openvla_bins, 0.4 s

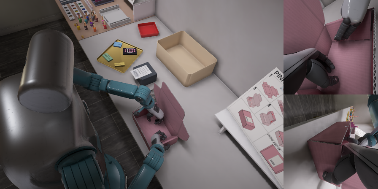R 125 245 1044, 66 19 73, -41 -72 56, 31, tips 14 26 123, 21 70 124, 4 73 124. L 63 148 1135, -19 54 82, -96 -29 -3, 21, tips 15 -29 124, 21 -65 125, 4 -64 125. Base. Camera 1030, 1 -58 -81

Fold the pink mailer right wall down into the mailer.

130 130 127 130 132 126 20 128 134 127 128 123 128 128 124 128 128 128 128 128 128 128 79 128 128 128 128 128 128 128 128 128 128 128 128
